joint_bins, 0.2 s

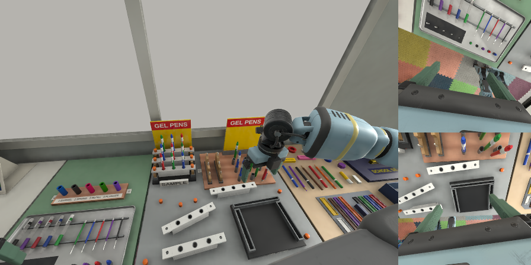R joints 92 66 -84 118 -95 89 -129, 393 -323 213, 0 0 -100, 0 -100 0, 110. L joints 108 83 -98 128 -91 88 -135, 327 382 237, 1 0 -100, 0 -100 0, 110. Torso joints 501. Base. Head -16 36. Camera 119 -24 648, 78 -22 -59, -27 -96 0

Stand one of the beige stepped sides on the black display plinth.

128 126 128 125 127 128 127 255 128 128 128 128 128 128 128 255 128 128 128 128 128 128
